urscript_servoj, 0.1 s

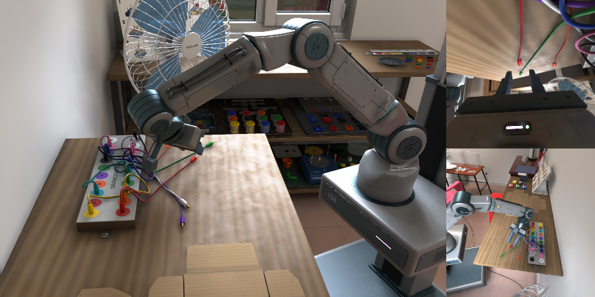R joints 13 43 13 71 -37 103 -38, 556 -166 44, -54 -45 -71, 64 -77 0, 36. Torso joints 303. Camera 869 646 545, -38 -78 -50, -90 43 2
servoj([0.2314, 0.7503, 0.2197, 1.2414, -0.6472, 1.7893, -0.6545])
rq_move(170)
set_torso([0.303])

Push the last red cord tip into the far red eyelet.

servoj([0.2314, 0.7618, 0.2168, 1.2469, -0.6421, 1.7776, -0.6399])
rq_move(212)
